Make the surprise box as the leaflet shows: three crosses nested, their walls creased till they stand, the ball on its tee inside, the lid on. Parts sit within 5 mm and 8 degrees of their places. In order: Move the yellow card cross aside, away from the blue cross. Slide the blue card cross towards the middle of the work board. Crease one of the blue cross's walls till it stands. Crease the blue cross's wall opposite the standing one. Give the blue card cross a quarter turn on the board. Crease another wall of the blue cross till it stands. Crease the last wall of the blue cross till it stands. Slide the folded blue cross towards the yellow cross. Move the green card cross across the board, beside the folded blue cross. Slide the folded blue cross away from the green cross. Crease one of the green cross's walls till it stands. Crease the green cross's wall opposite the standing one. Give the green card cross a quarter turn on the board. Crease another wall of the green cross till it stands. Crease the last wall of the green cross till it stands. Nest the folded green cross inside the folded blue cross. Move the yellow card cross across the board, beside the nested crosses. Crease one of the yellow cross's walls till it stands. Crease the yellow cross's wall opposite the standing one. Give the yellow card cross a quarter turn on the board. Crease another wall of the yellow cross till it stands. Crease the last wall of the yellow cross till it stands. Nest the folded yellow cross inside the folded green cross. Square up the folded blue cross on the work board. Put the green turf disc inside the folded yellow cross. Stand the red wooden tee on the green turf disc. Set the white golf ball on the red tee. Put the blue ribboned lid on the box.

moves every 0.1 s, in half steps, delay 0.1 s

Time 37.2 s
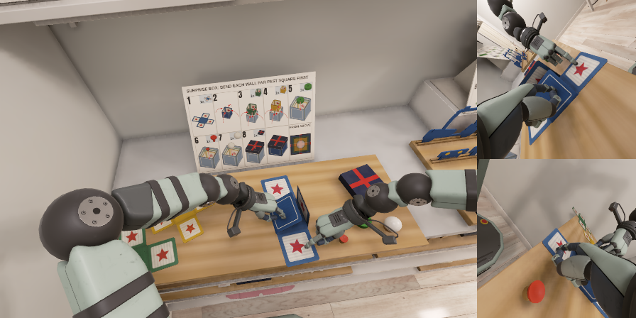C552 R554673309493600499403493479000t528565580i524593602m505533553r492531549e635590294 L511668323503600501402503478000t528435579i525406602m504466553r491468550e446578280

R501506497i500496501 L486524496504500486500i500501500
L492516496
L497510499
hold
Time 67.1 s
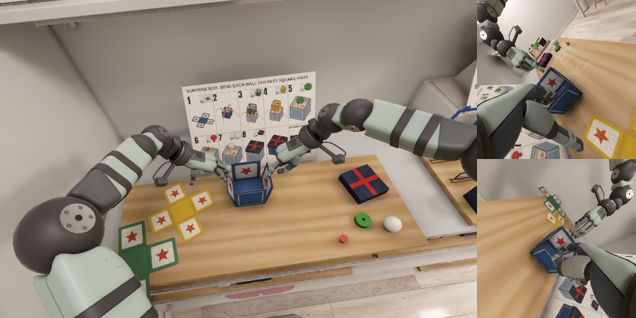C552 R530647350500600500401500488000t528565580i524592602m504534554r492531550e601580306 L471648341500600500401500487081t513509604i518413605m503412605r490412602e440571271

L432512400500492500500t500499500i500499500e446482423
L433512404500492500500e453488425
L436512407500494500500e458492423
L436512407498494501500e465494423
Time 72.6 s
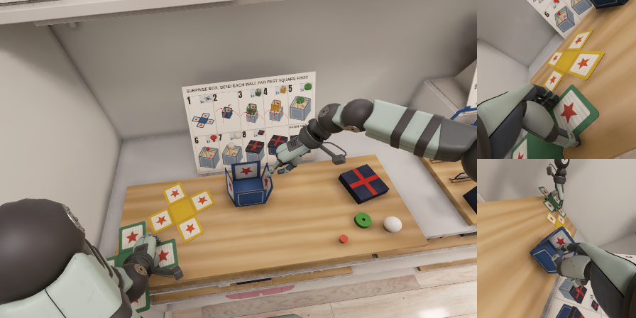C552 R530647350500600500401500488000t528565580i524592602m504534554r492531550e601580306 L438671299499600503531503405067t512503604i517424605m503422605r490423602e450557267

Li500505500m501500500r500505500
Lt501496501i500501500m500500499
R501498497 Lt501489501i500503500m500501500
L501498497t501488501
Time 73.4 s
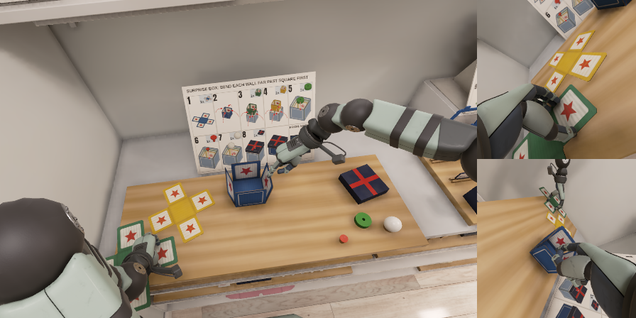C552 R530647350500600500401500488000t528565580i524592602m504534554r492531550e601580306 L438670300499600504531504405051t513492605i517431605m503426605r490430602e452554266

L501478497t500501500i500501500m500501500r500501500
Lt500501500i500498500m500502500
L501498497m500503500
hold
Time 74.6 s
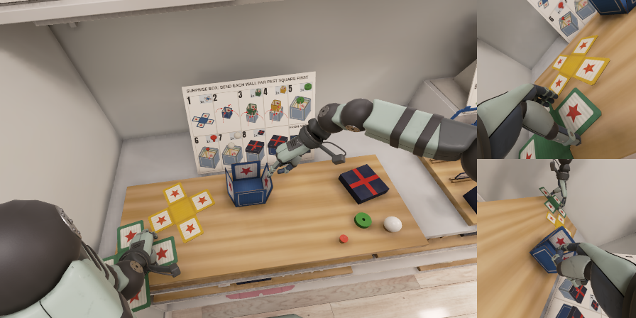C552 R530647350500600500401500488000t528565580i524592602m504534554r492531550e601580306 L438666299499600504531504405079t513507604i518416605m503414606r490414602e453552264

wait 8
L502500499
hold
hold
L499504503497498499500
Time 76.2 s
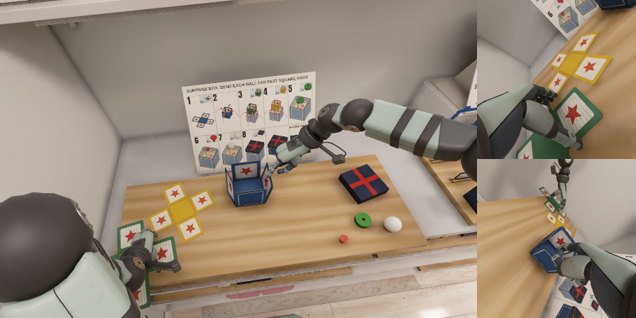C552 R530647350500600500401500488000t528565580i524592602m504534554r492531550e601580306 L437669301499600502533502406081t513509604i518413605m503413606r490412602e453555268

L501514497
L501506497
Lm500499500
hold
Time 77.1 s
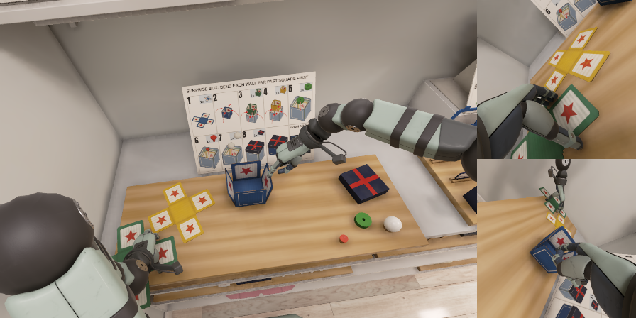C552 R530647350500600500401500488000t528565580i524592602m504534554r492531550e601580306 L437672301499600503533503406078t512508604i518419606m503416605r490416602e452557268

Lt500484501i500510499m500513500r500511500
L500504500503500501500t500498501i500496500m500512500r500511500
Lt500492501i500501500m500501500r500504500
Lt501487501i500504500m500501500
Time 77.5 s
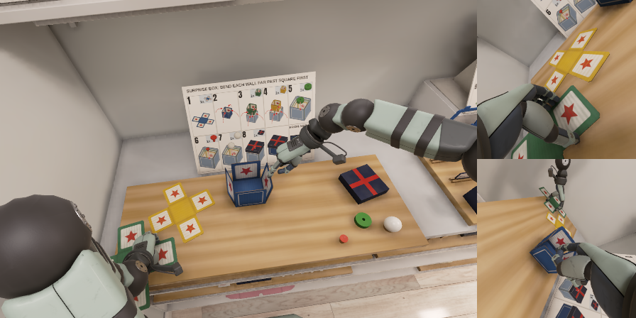C552 R530647350500600500401500488000t528565580i524592602m504534554r492531550e601580306 L437671301499600503533504406066t512503604i518425605m503425605r490429602e452557268

Lt501485501
L499498498t501485501i500506500
L500494500t501484501i500506500m500502500
L499488498
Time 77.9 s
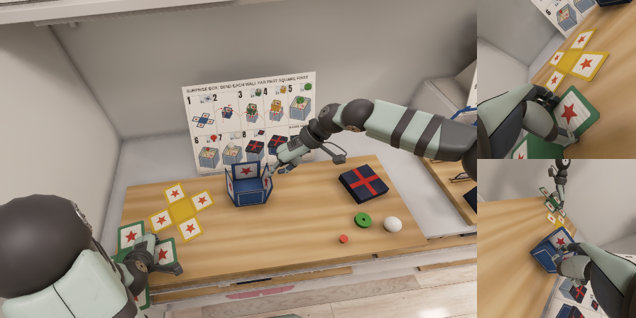C552 R530647350500600500401500488000t528565580i524592602m504534554r492531550e601580306 L437671301499600503533503406061t512498605i518426605m503424605r490429602e452556268

L501478496
L503470497
L503462497
L501468497
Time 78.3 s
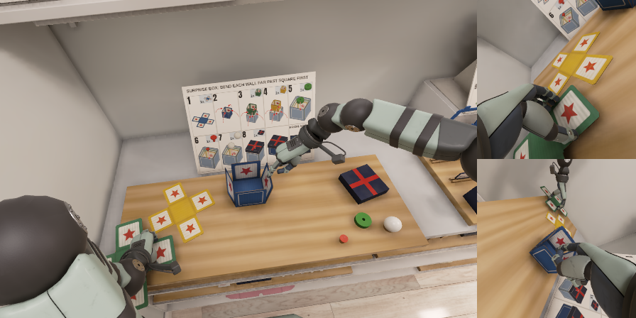C552 R530647350500600500401500488000t528565580i524592602m504534554r492531550e601580306 L437666300499600504533504406061t512498605i518426605m503423605r490429602e455551264

L499484498
hold
hold
L502498499
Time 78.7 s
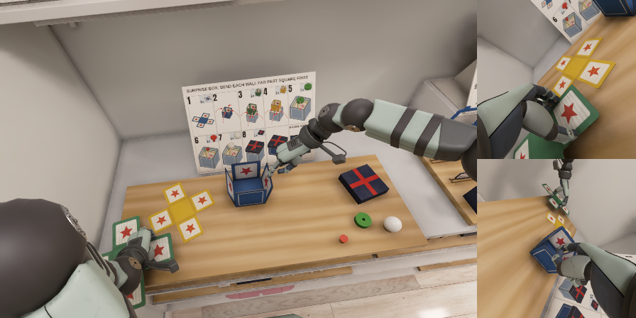C552 R530647350500600500401500488000t528565580i524592602m504534554r492531550e601580306 L437663300499600504533504406061t512498605i518426605m503423605r490429602e456550263

hold
hold
Le489500493
Le465498469
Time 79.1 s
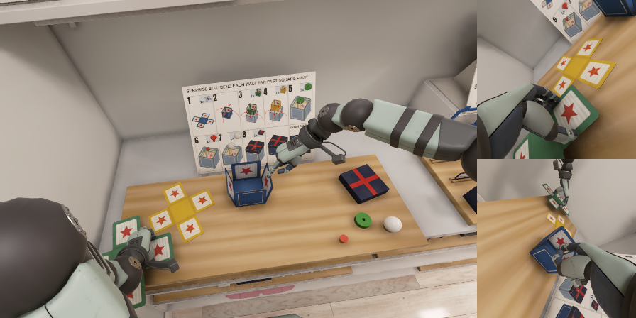C552 R530647350500600500401500488000t528565580i524592602m504534554r492531550e601580306 L437663300499600504533504406061t512498605i518426605m503423605r490429602e456550263

L499498498e449500452
Le444506445
Le445512446
Le443518447
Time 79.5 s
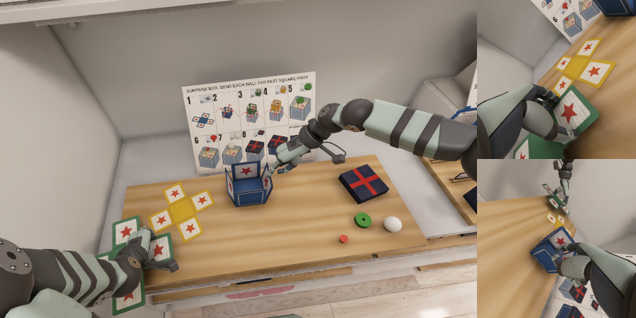C552 R530647350500600500401500488000t528565580i524592602m504534554r492531550e601580306 L437663300499600504533504406061t512498605i518426605m503423605r490429602e443551250

L500496500e445524448
L499496498501500502500e448530450
L513498500e457532466
L557498509500502500500e497512522
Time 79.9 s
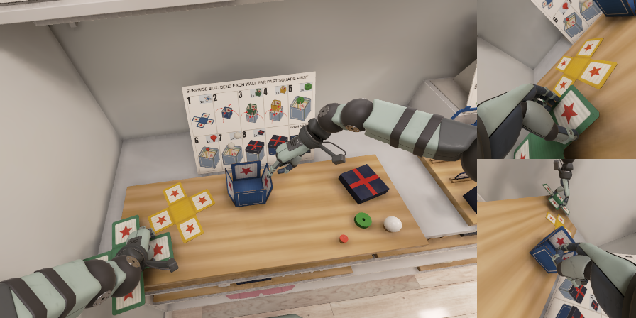C552 R530647350500600500401500488000t528565580i524592602m504534554r492531550e601580306 L437663300499600504533504406061t513498605i518426605m503423605r490429602e432557240

L600498518498506501500e548486583
L623500523498506501500
L628502524500506500500
L624502521500506500500
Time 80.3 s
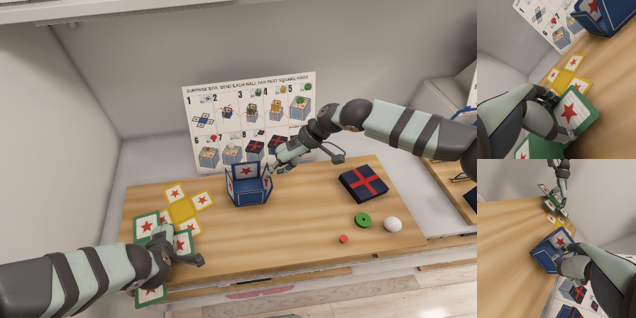C552 R530647350500600500401500488000t528565580i524592602m504534554r492531550e601580306 L458663305498600503529504404061t512498605i518426605m503423606r490429602e449552260

L624500519499506498500
L623500517499506498500
L622500519499506498500
L620500520501506497500
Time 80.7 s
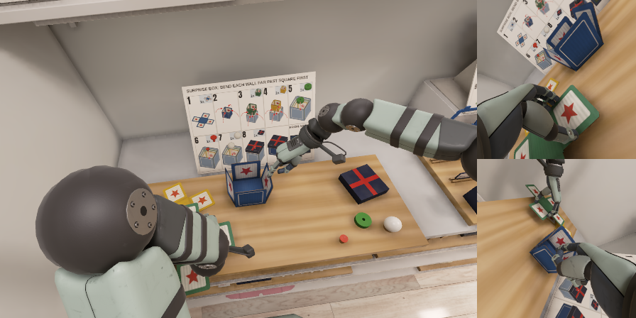C552 R530647350500600500401500488000t528565580i524592602m504534554r492531550e601580306 L484663310498600503524503403061t512498605i518426605m503423606r490429602e482550273

L618500521502504499500e604514508
L618502521500504500500e571522513
L621500522500506500500e534534527
L619498522500506500500e521542533
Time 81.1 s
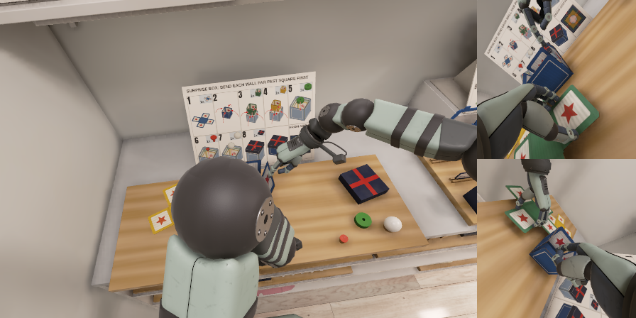C552 R530647350500600500401500488000t528565580i524592602m504534554r492531550e601580306 L510664316499600504521504402061t513498605i518426605m503423606r490429602e499554276

L619498522501506497500e519552538
L618500521501506497500e522560541
L616504521500506500500e531566538
L603520519500506500500e539578536
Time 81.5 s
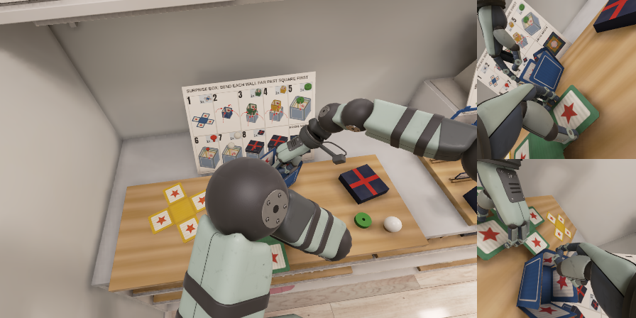C552 R530647350500600500401500488000t528565580i524592602m504534554r492531550e601580306 L533664320499600504517504402061t513498605i518426605m503423606r490429602e503563282

L585534515e536584533
L546532506e518564524
L513520500e502536514
L497512499e497520509
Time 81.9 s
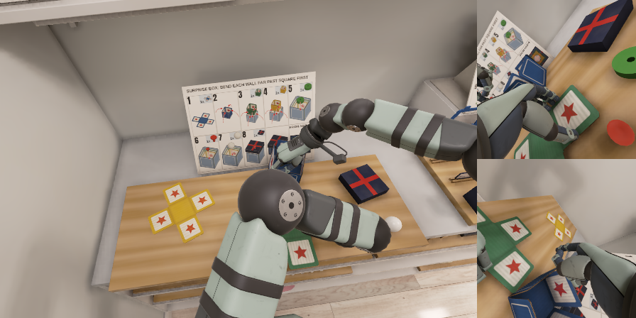C552 R531647350500600500401500488000t528565580i524592602m504534554r492531550e601580306 L551670324499600503514503401061t513498605i518426605m503423606r490429602e510579289

L497508497
hold
hold
L498506501
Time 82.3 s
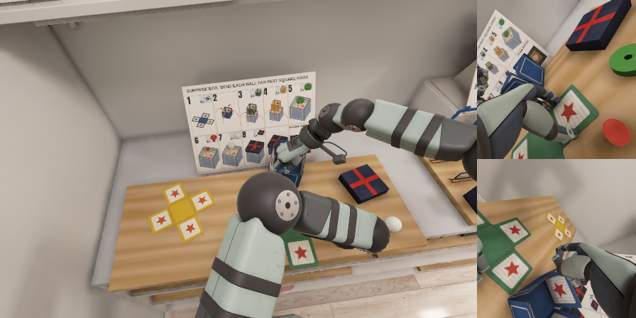C552 R530647350500600500401500488000t528565580i524592602m504534554r492531550e601580306 L551671324499600503514504401057t513496605i518432605m503422606r490429602e510580289

hold
hold
L496506501t500496501i500495501m500501500r500495500
Lt500506500i500487501m500495500r500488500
Lt500511499i500483500m500491500r500487500
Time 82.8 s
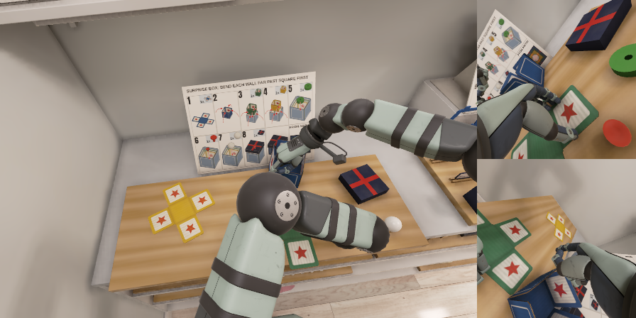C552 R530647350500600500401500488000t528565580i524592602m504534554r492531550e601580306 L551671324500600504514504401058t512497605i517431606m503422606r490424603e509580289

Lt500513498i500483499m500491500r500490500
L497506497t500512497i500489497r500493500
Lt500511497i500496499
L499502490t500511497
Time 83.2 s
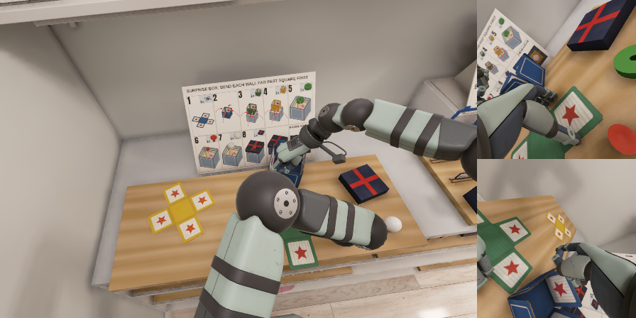C552 R530647350500600500401500488000t528565580i524592602m504534554r492531550e601580306 L551671325499600503515503401081t513507604i518413605m503413606r489413603e509580290

L498490492t500508497
L497474499t500501500
L498454501t500497501
L497448499t500495502
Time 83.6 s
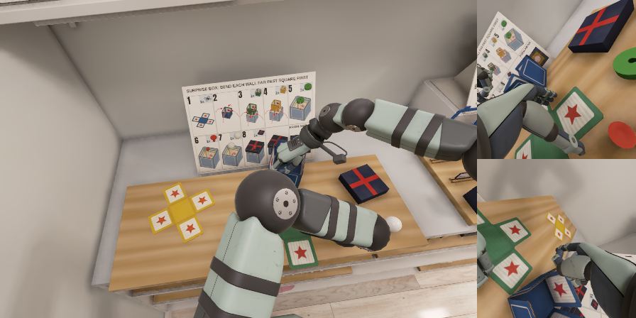C552 R530647350500600500401500488000t528565580i524592602m504534554r492531550e601580306 L551666325499600504514504401081t513513602i518413605m503413606r489412603e508577289

L499464496
hold
L499498498
hold
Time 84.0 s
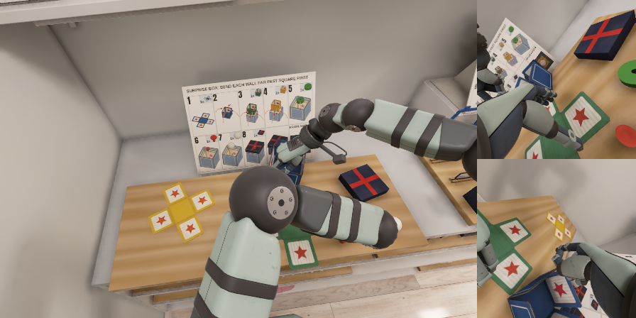C552 R530647350500600500401500488000t528565580i524592602m504534554r492531550e601580306 L551662324499600504514504401081t513509604i518413605m503413606r489412603e507574287

hold
hold
L497500497
L495500497
hold
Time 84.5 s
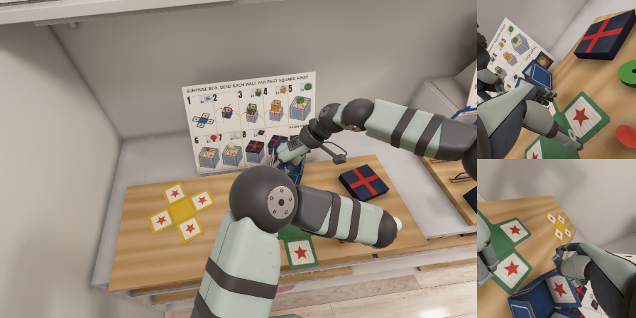C552 R530647350500600500401500488000t528565580i524592602m504534554r492531550e601580306 L551662324499600504514504401081t513509604i518413605m503413606r489412603e507574288

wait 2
Lt506496501i500497499m500499500
Lt531478500i501492497m500492499r500497499
Lt548453489i503479489m500481496r499490497
Lt544432472i504473481m501468487r497475487
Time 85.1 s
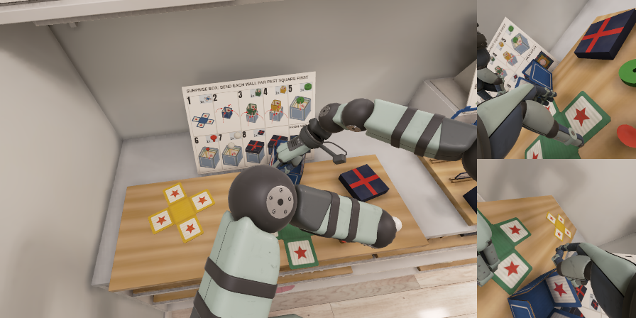C552 R530647350500600500401500488000t528565580i524592602m504534554r492531550e601580306 L550662324499600504514504401081t521504605i518410604m503411606r489412602e507574288

Lt512425460i504474479m501468483r496471482
Lt488443466i503485486m501481488
Lt484470482i501495495m500492493r499492494
Li501499498r500498498
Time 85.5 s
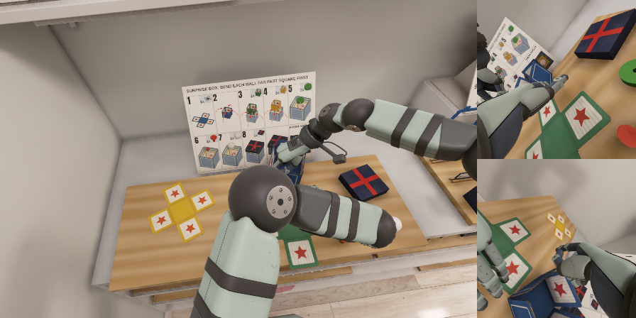C552 R530647350500600500401500488000t528565580i524592602m504534554r492531550e601580306 L551662324499600504514504401029t556420567i522382585m504375590r486381585e507574288

Lt496502504i501506506m500523514r500510508
Lt492509511i502515512m500570511r503550516
Lt485514514i502520514m501589478r505582493
Lt480516511i502515510m501568454r505575460
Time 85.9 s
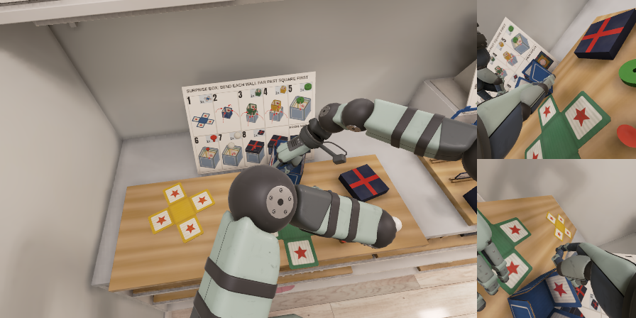C552 R530647350500600500401500488000t528565580i524592602m504534554r492531550e601580306 L550662324499600504514504401013t548418569i523388591m504399603r486394595e507574288

Lt484510505i501510505r503541449
Li500505502
hold
Lt499502500i499503501m500499495r500500496
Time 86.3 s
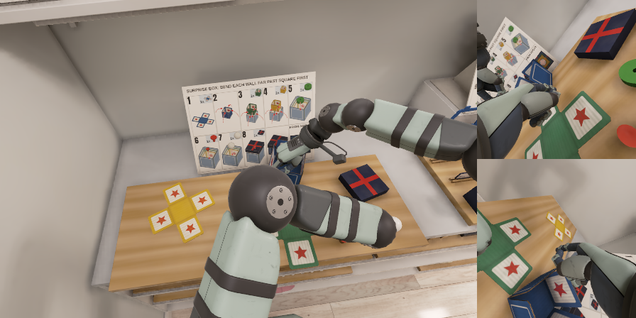C552 R530647350500600500401500488000t528565580i524592602m504534554r492531550e601580306 L550662324499600504514504401000t528433579i525405601m505467558r491468552e507574288

L469500495502516499500
L423502489504536499500
L409504485503548497500m500500499
L430504485501554496500
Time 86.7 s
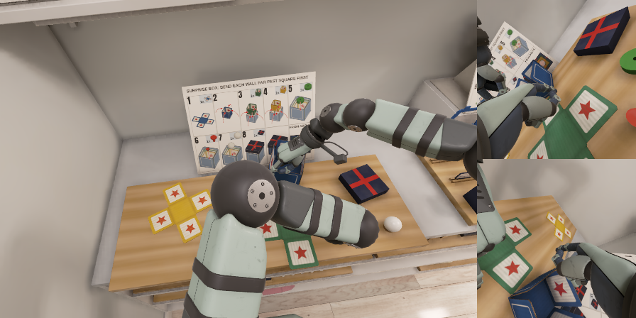C552 R531647350500600500401500488000t528565580i524592602m504534554r492531550e601580306 L541663323500600505497505400000t527434579i524408602m505466554r491468549e489571289

L450504489501554497500e363516498
L457506491504554499500
R525504492 L464504493504546499500
R555512482 L471502495503536497500
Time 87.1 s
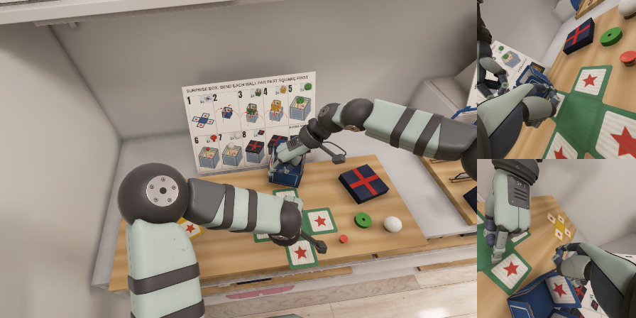C552 R531647350500600500401500488000t528565580i524592602m504534554r492531550e603580305 L529664321504600506459507409000t527435579i524408602m505466554r491468549e462575287

R577514477499500498500 L479502494502530499500
R584516475 L481502494502528499500
R586522468501500497500 L475504493502534499500
R590530458501500496500 L464506493502544499500
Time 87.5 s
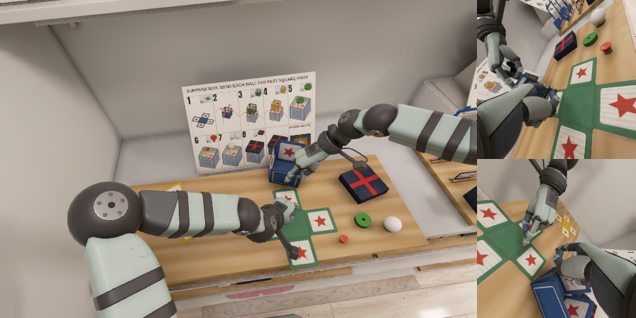C552 R547651345501600500401501488000t528565580i524592602m504534554r492531550e618579301 L525665320507600506439509421000t527435579i524408602m505466554r491468549e449579282

R591532449e576512467 L464504493501550497500
R594534446499500496500e574518463 L470504493503554497500
R585536445501500496500 L477508495503554497500
R571536446501500496500 L477508495504554499500
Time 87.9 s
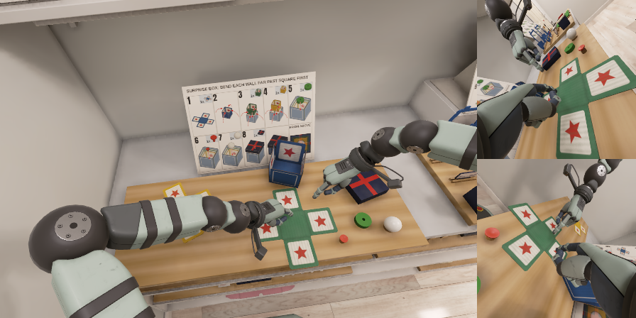C552 R564657337504600501401504488000t528565580i524592602m504534554r492531550e631581295 L519666319510599504417510445000t527435579i524408602m505466554r491468549e440582278

R556540446499500496500 L479514494504552499500
R545548452499500496500 L482524495502548499500
R531538465 L486522496501534497500e506520513
R513518483 L493510498499516498500e502512506
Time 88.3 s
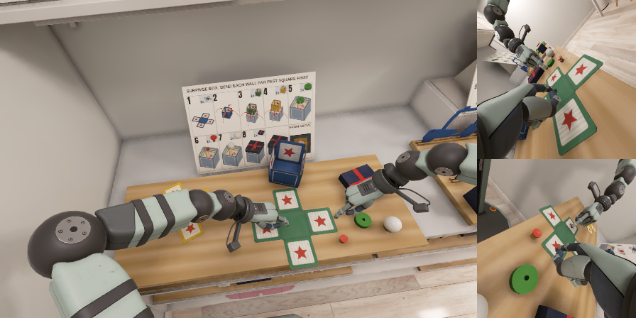C552 R579668325506600501401507488000t528565580i524592602m504534554r492531550e643586286 L514670318512599502402512484000t527435579i524408602m505466554r491468549e439586278

L497500499500504500500e501504502
hold
hold
hold
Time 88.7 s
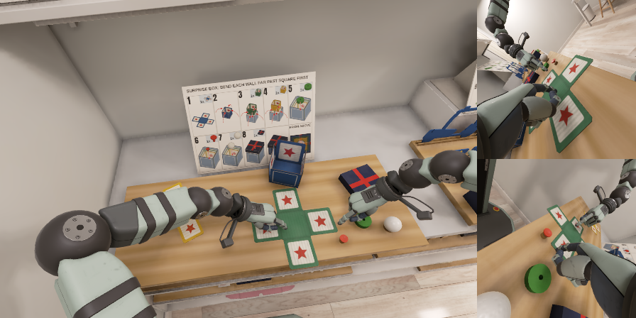C552 R580669324507600501401507488000t528565580i524592602m504534554r492531550e643586286 L513671318513599501402513488000t527435579i524408602m505466554r491468549e439586278

L501500497
R498500501
L501500497
hold
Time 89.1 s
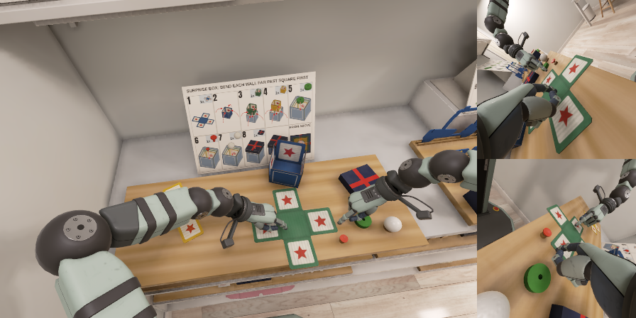C552 R579669324507600501401507488000t528565580i524592602m504534554r492531550e643586286 L514671318513599501402513488000t527435579i524408602m505466554r491468549e439586279

hold
L499496498
L499484498
L499472498
L499478498
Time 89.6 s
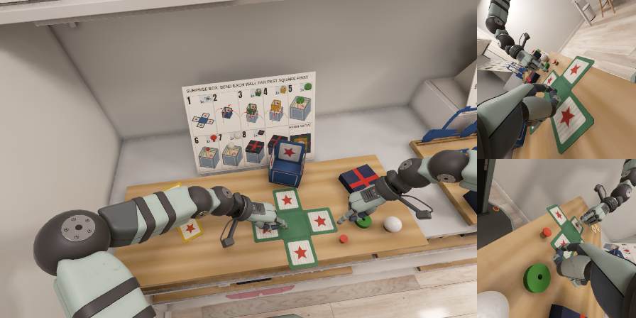C552 R579669324507600501401507488000t528565580i524592602m504534554r492531550e643586286 L514669318513599501402513488000t527435579i524408602m505466554r491468549e439586278

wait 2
L499500498
hold
Lt500505506m500501503
Lt498524520i498501501m500500519r500500501
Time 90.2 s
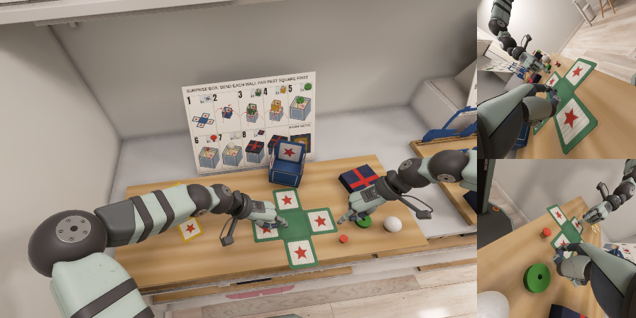C552 R579669324507600501401507488000t528565580i524592602m504534554r492531550e643586286 L514667318513599501402513488000t527435579i524408602m505466554r491468549e439584277

Lt492549527i497502502m500478545r500499503
Lt489562520i496503502m500450547r500498505
Lt488554507r500498505
Lt491536498i499502501m501464510
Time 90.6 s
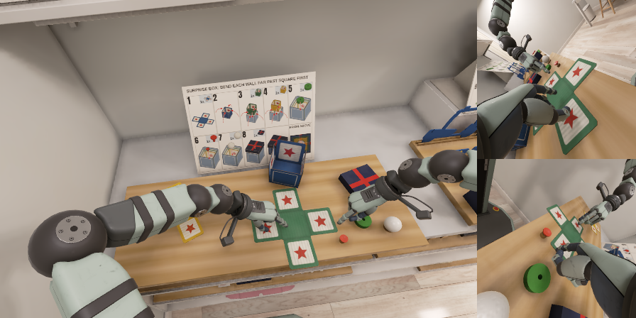C552 R579669324507600501401507488000t528565580i524592602m504534554r492531550e643586286 L514667318513599501402513488031t522474606i521409603m504451596r491468552e439584277

Lt495519496m501481500
hold
Lt499503499
L499492498500496500500t499495501i500502501m500502500
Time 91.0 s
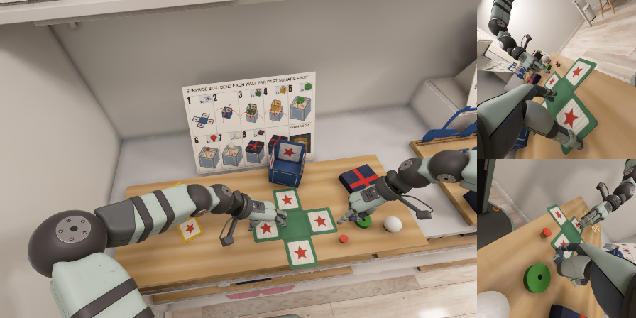C552 R579669324507600501401507488000t528565580i524592602m504534554r492531550e643586286 L514667318513599501402513488081t513509604i520411604m505412605r491466555e439584277

L501456504501474497500t499491501i500505501m500507500
L506416513505448496500t500488501i500508501m500511500
L510404518505436496500t500488500i500510500m500512500
L514414525504436494500t500488500i500510500m500512500
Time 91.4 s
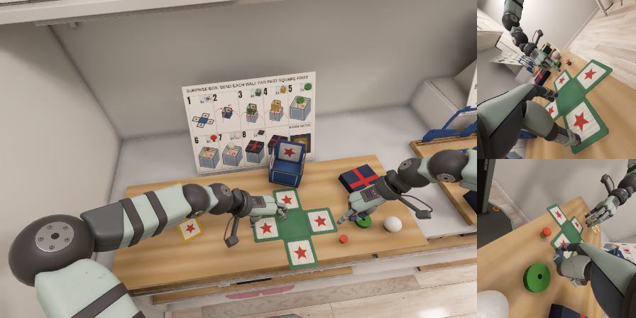C552 R579669324507600501401507488000t528565580i524592602m504534554r492531550e643586286 L515658320513599505406514469073t513502605i520416605m505417605r491466555e436580273

L522438543504438494500t500488500i500510500m500511500
L531460563504436494500t500488500i500511500m500511500e552470529
L539482580504436494500t500493500i500511500m500511500e577478551
L543498587504436494500t500495500i500511500m500510500e600484562
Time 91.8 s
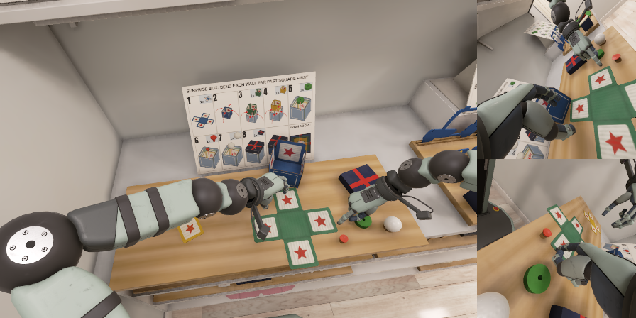C552 R579669324507600501401507488000t528565580i524592602m504534554r492531550e643586286 L520644332512598516436520426043t513487605i520430605m505433605r491466555e446570276

L544510584505440496500t500497500i500505500m500505500e611496563
L540518577505446496500t500497500i500505500m500504500
L524512547503466497500t500497500i500504500
L506504513i500502500
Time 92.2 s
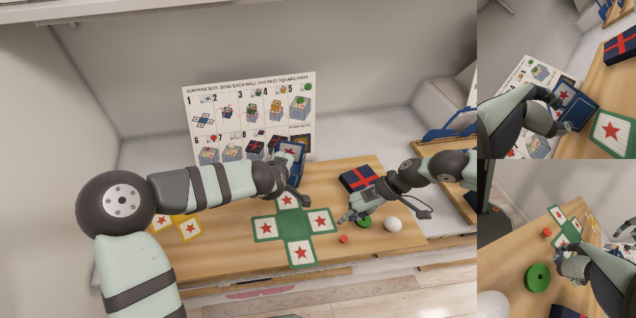C552 R580669324507600501401507488000t528565580i524592602m504534554r492531550e643586286 L529646350507597524472524407031t513483605i520439605m505440605r491466555e466570286

Lt500493499i500504499m500504499r500500499
Lt500500499i500501500m500501500r500500501
Lt500499500m500499500
Lt500502500r500500501
